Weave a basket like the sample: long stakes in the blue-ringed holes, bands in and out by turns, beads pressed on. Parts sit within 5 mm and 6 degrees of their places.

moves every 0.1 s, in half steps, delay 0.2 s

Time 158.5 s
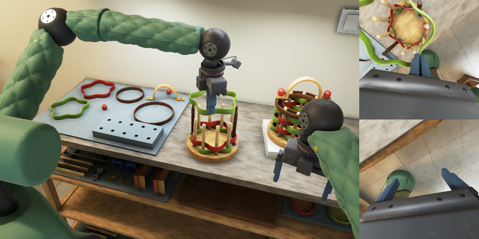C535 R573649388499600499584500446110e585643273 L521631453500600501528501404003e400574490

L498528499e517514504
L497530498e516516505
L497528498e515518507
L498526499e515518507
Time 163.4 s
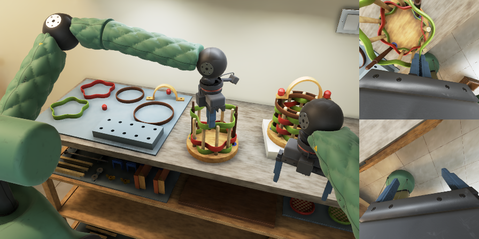C535 R573649388499600499584500446110e585643273 L522645452504600500528499404003e400579494

L497560498e521526509
L498554499e520526510
L497542501e520526510
L496528500500500500515e516518505
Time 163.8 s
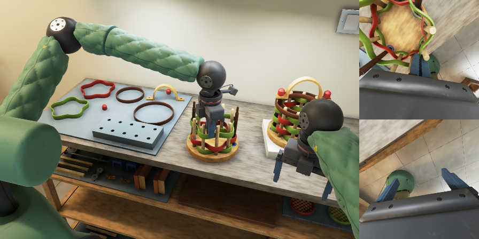C535 R573649388499600499584500446110e585643274 L522656452504600500528499404003e401582495

L496512500
hold
hold
hold
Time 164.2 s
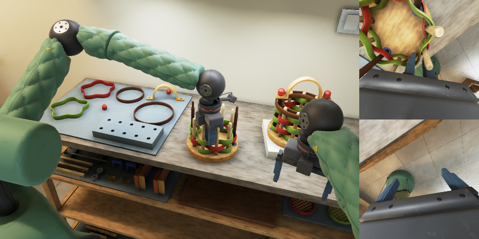C535 R573649388499600499584500446110e585643273 L522661452504600500528499404018e403584497

hold
L498498499
hold
hold
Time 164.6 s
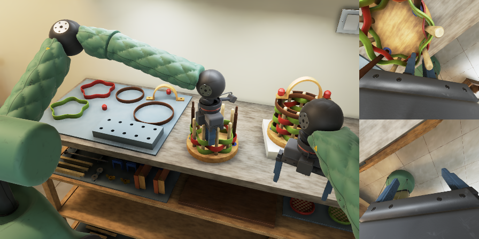C535 R573649388499600499584500446110e585643273 L522661452504600500528499404018e403584497

L497480501
L497458501
L497426501
L497404498e498472482
L493398500e494466480
